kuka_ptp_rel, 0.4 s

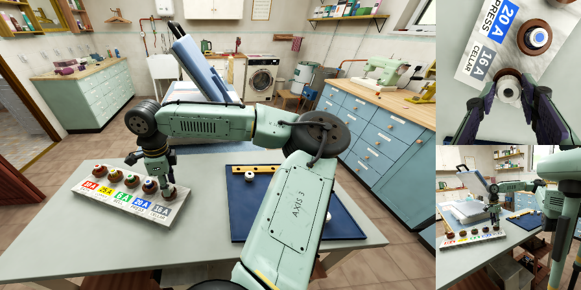R joints 41 112 -76 121 115 -90 164, 574 161 89, 0 0 -100, 99 16 0, 37. Torso joints 581. Base. Camera 243 -1 505, 80 -1 -60, -1 -100 0

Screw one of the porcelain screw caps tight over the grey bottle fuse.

PTP_REL {A1 -0.10, A2 0.30, A3 -0.16, A4 0.05, A5 -0.01, A6 0.02, A7 1.61}
GRIP(49.0)
